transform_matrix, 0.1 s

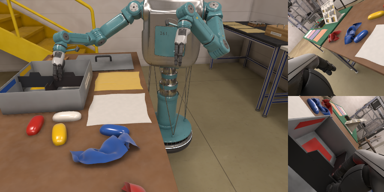R 561 -550 81, 15 -11 -98, 96 27 11, 0, tips 15 39 124, 21 51 126, 4 53 125. L 521 67 212, 0 0 -100, -100 0 0, 96, tips 15 12 123, 21 -106 124, 4 -106 125. Base. Camera 1447 83 510, -86 -17 -48, -19 98 0
right matrix: -0.252 0.957 0.146 0.561 0.956 0.269 -0.114 -0.550 -0.148 0.111 -0.983 0.081; gripper: 0.000; thumb: 0.015 0.039 0.124; index: 0.021 0.051 0.126; middle: 0.004 0.053 0.125
left matrix: 0.001 -1.000 -0.002 0.521 -1.000 -0.001 0.002 0.067 -0.002 0.002 -1.000 0.212; gripper: 0.096; thumb: 0.015 0.012 0.123; index: 0.021 -0.106 0.124; middle: 0.004 -0.106 0.125
base: 0.000 0.000 0.000

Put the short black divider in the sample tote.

right matrix: -0.251 0.957 0.146 0.561 0.957 0.268 -0.115 -0.551 -0.149 0.111 -0.983 0.074; thumb: 0.018 0.059 0.116; index: 0.020 0.039 0.121; middle: 0.005 0.044 0.120
